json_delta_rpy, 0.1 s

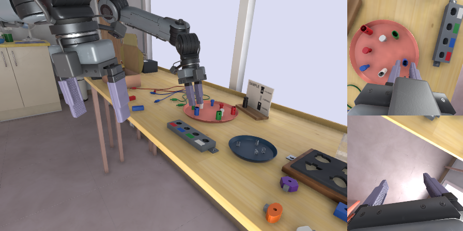R 385 39 164, 2 12 -99, 82 56 8, 94. L 213 424 54, 32 0 -95, 1 -100 0, 27. Base. Camera 752 -43 312, -75 52 -41, 56 83 1

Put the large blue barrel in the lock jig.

{"left": {"position": {"x": 2.1, "y": -0.1, "z": -5.3}, "rotation": {"roll": 0.0, "pitch": 0.0, "yaw": -0.2}}}
